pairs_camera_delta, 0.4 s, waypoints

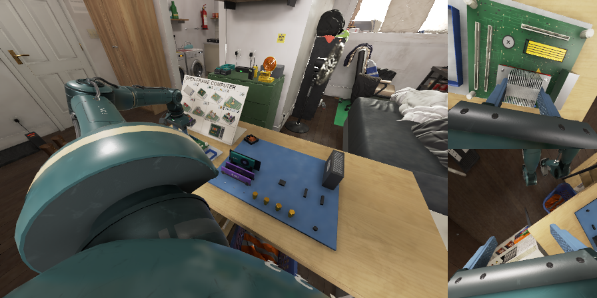R 397 249 16, 0 76 65, -54 -55 64, 110. L -213 -61 755, 0 76 64, -78 -40 48, 55. Base. Head 57 40. Camera 497, 0 -77 -64

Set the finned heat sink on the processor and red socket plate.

R: position x=+0 y=+0 z=+0 rotation rx=-0.7 ry=-0.2 rz=+0.2 | L: position x=+0 y=+1 z=+1 rotation rx=-0.2 ry=+0.2 rz=+0.0 grip=+11 | base forward=+0 left=+0 turn_left=+0.0
